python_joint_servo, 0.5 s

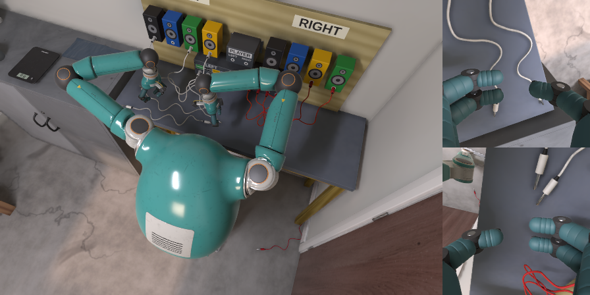R joints 136 33 -83 114 110 -88 87, 329 27 964, 7 -18 -98, 94 35 0, 26, tips 0 -22 129, 12 21 131, -12 21 130. L joints 111 107 -71 136 111 -98 31, 322 339 977, -9 13 -99, -91 39 13, 26, tips 0 22 130, 12 -21 130, -12 -21 131. Torso joints 406. Base. Camera -293 -224 1978, 43 16 -89, 36 -93 1
right.servo_j([2.373, 0.569, -1.451, 1.984, 1.926, -1.543, 1.523])
right.gripper.move(0.026)
right.move_thumb(0.000, -0.022, 0.129)
right.move_index(0.012, 0.021, 0.131)
right.move_middle(-0.012, 0.021, 0.130)
left.servo_j([1.930, 1.865, -1.243, 2.369, 1.938, -1.703, 0.547])
left.gripper.move(0.026)
left.move_thumb(0.000, 0.022, 0.130)
left.move_index(0.012, -0.021, 0.130)
left.move_middle(-0.012, -0.021, 0.131)
torso.move(0.406)
base.move(0.000, 0.000, 0.000)

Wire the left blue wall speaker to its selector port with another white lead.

right.servo_j([2.319, 0.338, -1.532, 1.720, 1.883, -1.488, 1.684])
right.gripper.move(0.027)
right.move_thumb(0.000, -0.023, 0.130)
right.move_index(0.012, 0.021, 0.130)
left.servo_j([1.785, 2.135, -1.439, 2.377, 1.677, -1.499, 0.664])
left.move_index(0.012, -0.022, 0.131)
left.move_middle(-0.012, -0.022, 0.131)
